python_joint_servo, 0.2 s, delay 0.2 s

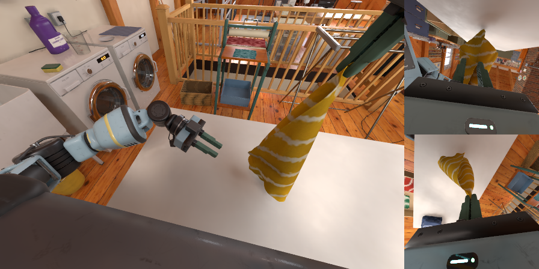R joints 147 36 -78 106 109 -107 127, 436 -154 1225, 27 0 -96, 77 59 22, 2. L joints 77 40 -61 102 124 -58 -67, 438 26 946, -24 -91 -32, 97 -25 -1, 26. Torso joints 415. Base. Head 12 50. Camera 184 16 1318, 63 13 -77, 21 -98 0
right.servo_j([2.565, 0.636, -1.353, 1.850, 1.899, -1.863, 2.222])
right.gripper.move(0.002)
left.servo_j([1.340, 0.693, -1.061, 1.782, 2.165, -1.006, -1.174])
left.gripper.move(0.026)
torso.move(0.415)
base.move(0.000, 0.000, 0.000)
head.move(0.211, 0.873)

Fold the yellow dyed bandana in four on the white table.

right.servo_j([2.547, 0.635, -1.330, 1.851, 1.889, -1.876, 2.057])
right.gripper.move(0.000)
left.servo_j([1.358, 0.629, -1.046, 1.690, 2.221, -1.114, -1.239])
